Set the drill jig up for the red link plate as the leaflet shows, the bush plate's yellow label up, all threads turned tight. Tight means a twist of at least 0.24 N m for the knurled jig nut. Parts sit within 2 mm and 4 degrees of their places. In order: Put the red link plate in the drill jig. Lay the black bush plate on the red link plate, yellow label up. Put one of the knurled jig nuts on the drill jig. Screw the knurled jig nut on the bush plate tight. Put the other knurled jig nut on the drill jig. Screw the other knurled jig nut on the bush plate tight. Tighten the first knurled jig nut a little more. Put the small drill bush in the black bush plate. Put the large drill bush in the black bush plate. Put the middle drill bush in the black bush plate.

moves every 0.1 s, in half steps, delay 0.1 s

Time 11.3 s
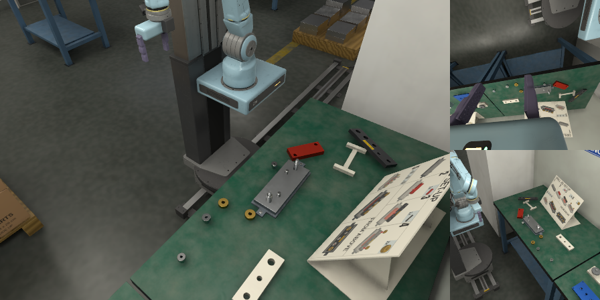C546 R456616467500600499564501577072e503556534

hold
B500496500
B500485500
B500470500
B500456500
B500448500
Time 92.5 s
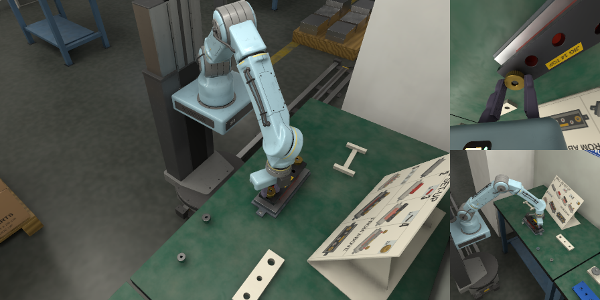C546 R536688385501600500596499529031e509589445

R493500483499614502500
R491500484497614501500
R490500486499614504500
R487500489499614502500
R486500491499614502500
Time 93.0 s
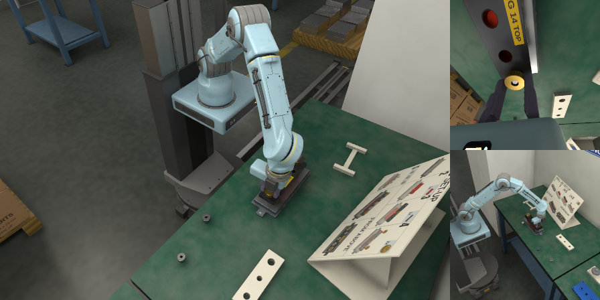C546 R535688381500600500573500432031e518591446

R486500493499612502500
R484500497499612502500
R485500499499612502500
R487500502499612502500e531506509
R488500504497612501500e530506511
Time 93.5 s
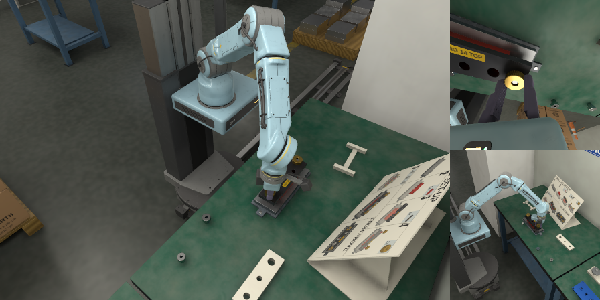C546 R531688381500600501467501406031e529593449

R490500505497614501500e536508513
R493500508497614501500e541512515
R495498507497608503510e541512517
R497498503497570501500e528510510
R498500499497528501500
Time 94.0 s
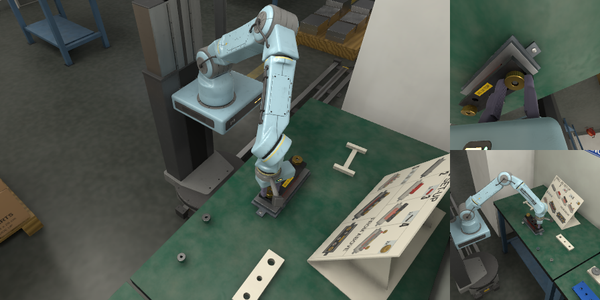C546 R529688383501600501403501477035e538596452

R500500500
hold
R500500500500500500500
hold
R500500500
hold
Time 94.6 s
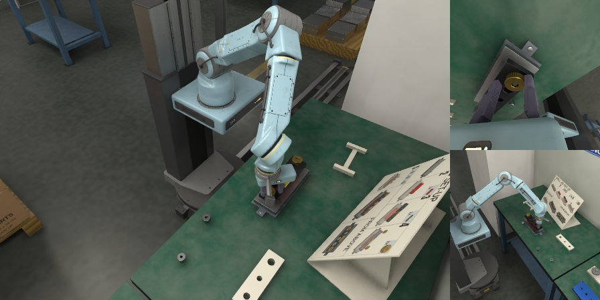C546 R529688383500600501402501483041e538596452

R500500500500494500500
R500500494500458500500
R499500485502414501500
R502500484503392499500
R509500486501388498500
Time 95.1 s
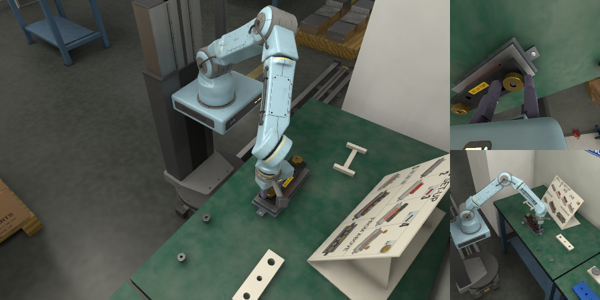C546 R529688381500600501418500442041e535595451

R515498488501390498500
R518500491500390500500
R518502496500388500500
R519500500502388501500e465492490
R518500504502390501500
